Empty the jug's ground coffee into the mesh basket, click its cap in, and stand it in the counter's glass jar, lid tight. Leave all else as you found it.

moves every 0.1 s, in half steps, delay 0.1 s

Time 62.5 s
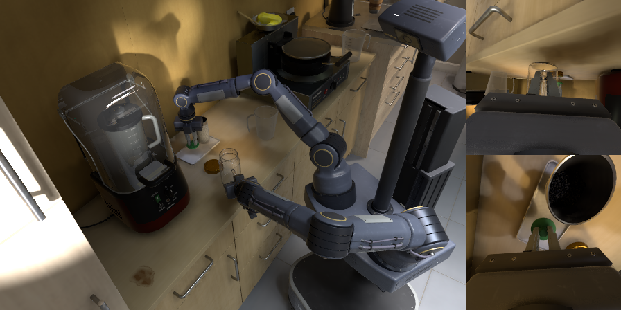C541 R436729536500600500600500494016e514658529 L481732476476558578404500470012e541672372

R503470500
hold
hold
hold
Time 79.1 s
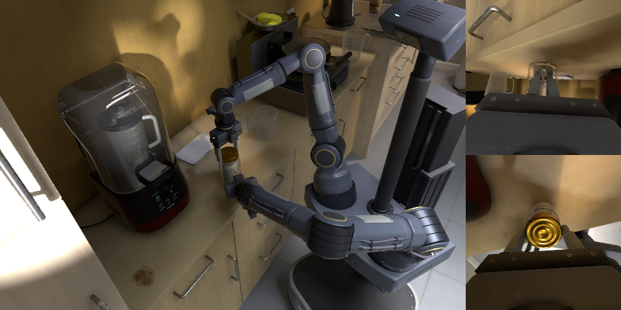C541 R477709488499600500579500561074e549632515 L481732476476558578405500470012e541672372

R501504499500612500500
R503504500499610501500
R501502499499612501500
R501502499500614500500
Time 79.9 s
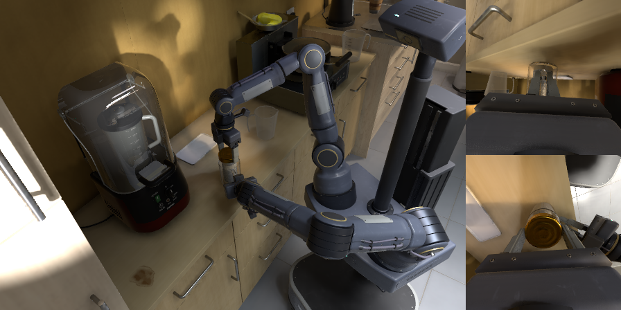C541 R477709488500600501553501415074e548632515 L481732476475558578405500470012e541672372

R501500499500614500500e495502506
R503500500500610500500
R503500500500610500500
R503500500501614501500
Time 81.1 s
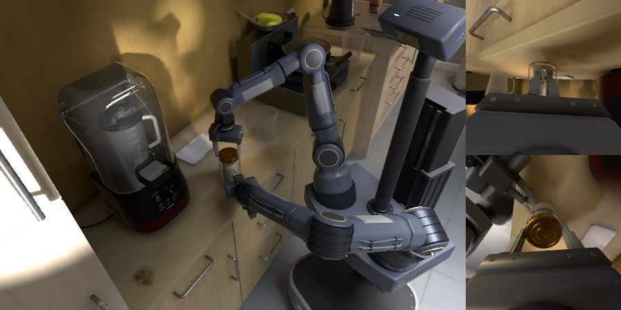C541 R477709488500600499406500534074e549631514 L481732476477558578404500471012e541673372

R500498500500568500500
R499498501500544500500
hold
hold
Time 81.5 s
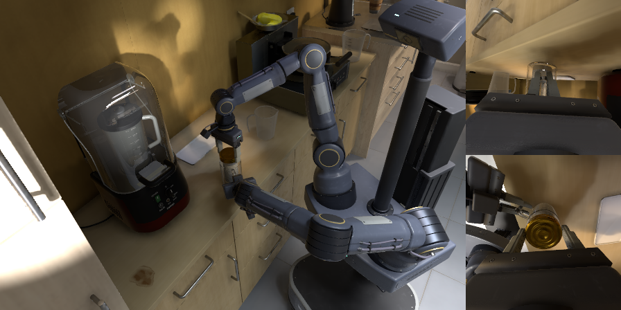C541 R478709488500600499427501568074e549631514 L481732476479558579404501473012e540674372

hold
hold
hold
R499498501500512500518
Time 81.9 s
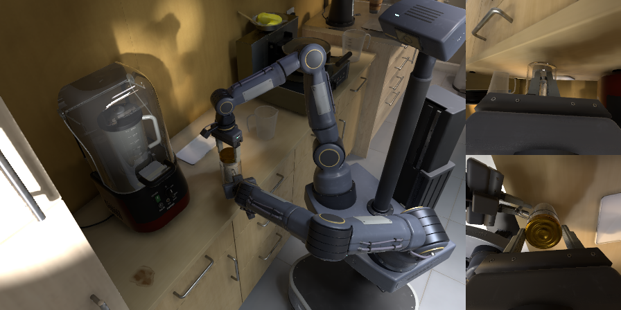C541 R478709488500600499427501568074e549631514 L481732476479558579404501473012e540674372

hold
hold
hold
R500498500500510500500
hold
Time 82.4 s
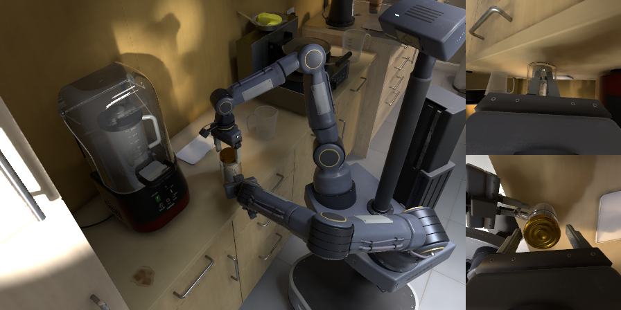C541 R477709488500600499429501571092e549631514 L481732476476558578404500470012e541673372

R503498500500482500500
R503498500500442500500
R503498500500414500500
R504498498500406500500
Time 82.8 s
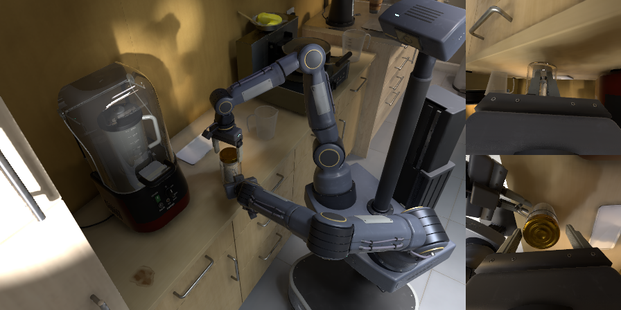C541 R477709488501600499413501550092e549631514 L481732476476558578404500470012e541672372

R504498498500406500500
R503498500500408500500
R501498499500408500500
R501498499500406500500
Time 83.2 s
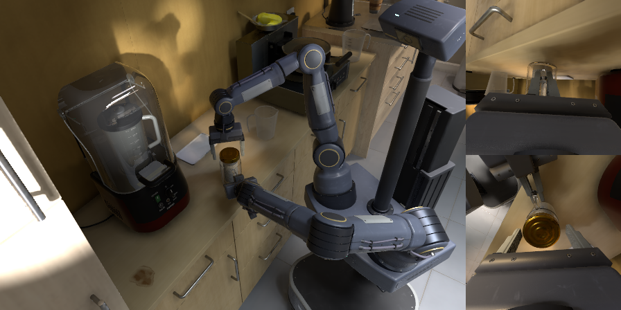C541 R477709488501600500402501481092e548631514 L481732476476558578404500471012e541672372

R503498500500426500500
R503498500499466501500
hold
R503498500500500500500
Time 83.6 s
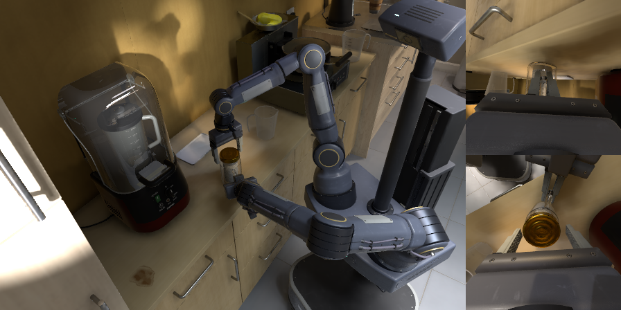C541 R477709488501600500419500442092e548631514 L481732476476558578404500471012e541672372

R503498500500500500470
hold
hold
hold
hold
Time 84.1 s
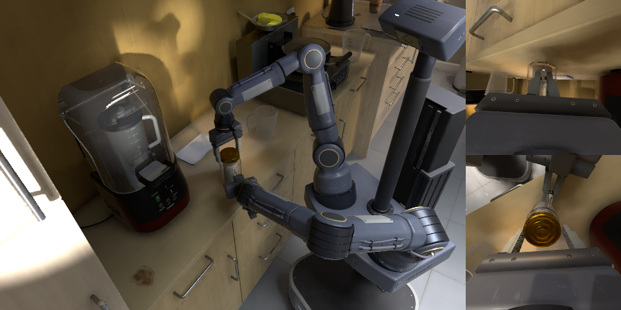C541 R477709488501600500419501442074e549631514 L481732476476558578405500470012e541673372

hold
R501498496500522500500
R501498496500558500500
R500498497499570501500
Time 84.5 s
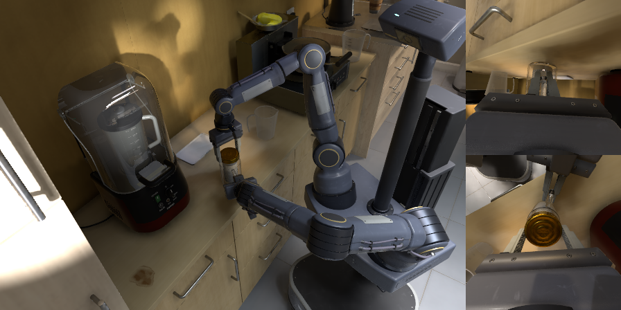C541 R478709488501600500417501444073e548631514 L481732476477558579404501472012e541674371

R497500497499548501500
hold
hold
hold
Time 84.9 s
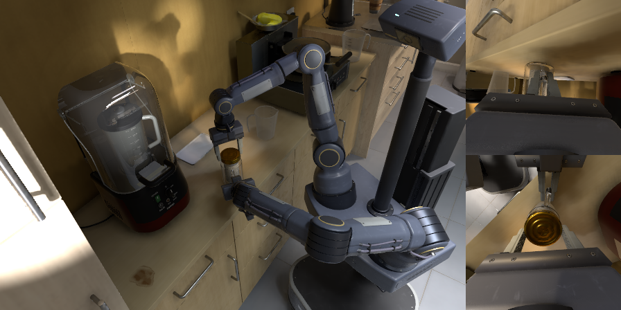C541 R478709488503600500407503464073e548631514 L480732475480558579404503474014e540675371

hold
hold
R493500499500522506525
hold
hold
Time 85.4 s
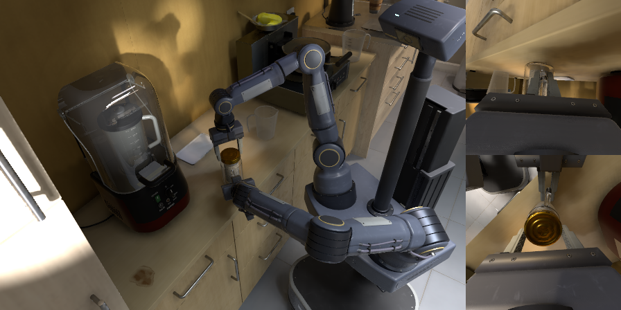C541 R478709488503600501407503464073e548631514 L480732475480558579404503474014e540675371

hold
hold
R501498499499510501500
R504494498 L503498500501498501532
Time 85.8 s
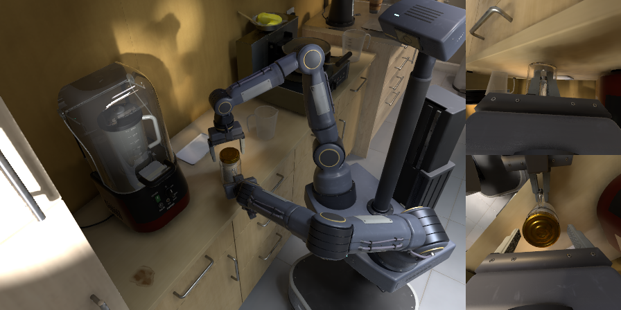C541 R477709488501600500404501471098e548631514 L481732476476558578404500471012e541673372

R503484500
R504470498501498501500
R507450495501490501500
R512438492500482500500
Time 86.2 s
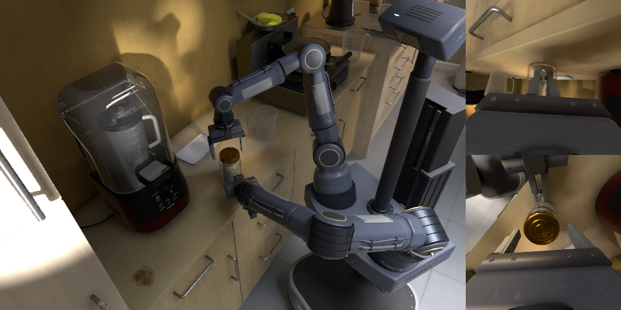C541 R477706488501600500404501472098e549631514 L481732476476558578405500470021e541672372

R515436489500476500500 L501498499
R518442489500470500500 L503496494
R519446488500468500500 L507490487
R518454489500472500500 L509478476
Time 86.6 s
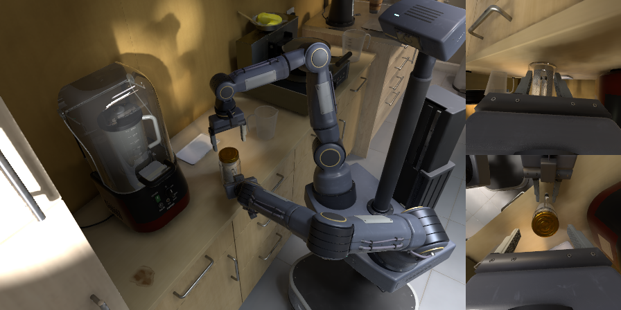C541 R480693486501600500410501456098e553630513 L481732476476557578405500470044e541672372

R514466491500480500500 L514466461
R508480494500488500500 L516454453
R506490497 L517446455
L514444464
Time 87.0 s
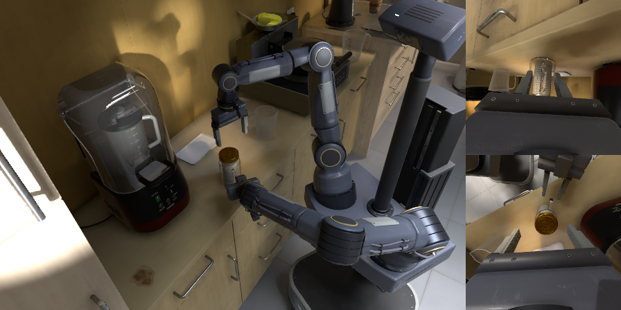C541 R482686484501600500419501442098e555630513 L484725468475557578405500470044e546668365

L510456477
L507474487
L503486494
hold
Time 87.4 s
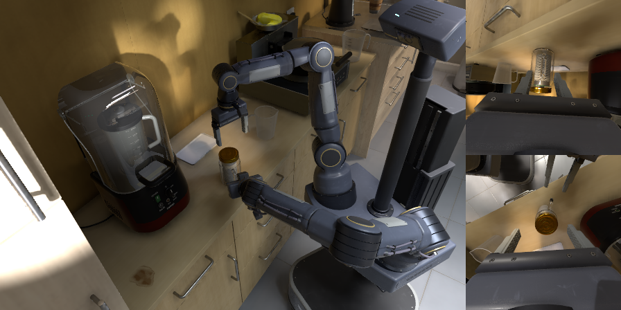C541 R482685484501600500419501442098e555630513 L485716463475557578405500470044e552663361

hold
hold
hold
hold
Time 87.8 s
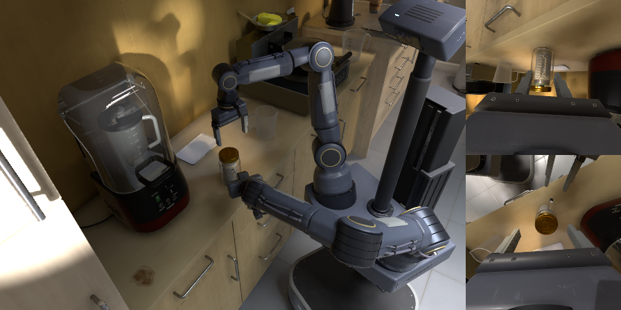C541 R482686484501600500419501442098e555630513 L485716463476557578405500470044e552663361

hold
hold
hold
hold
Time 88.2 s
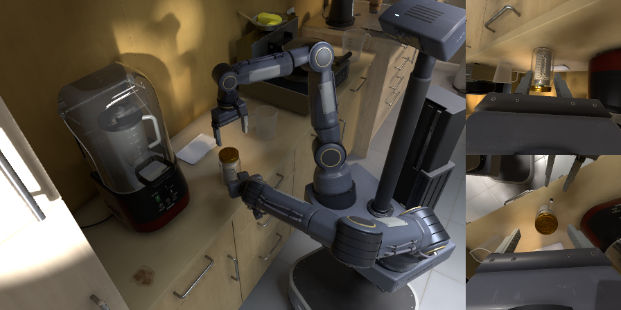C541 R482686484501600500419501442098e555630513 L485716463476557578405500470044e552663361

done
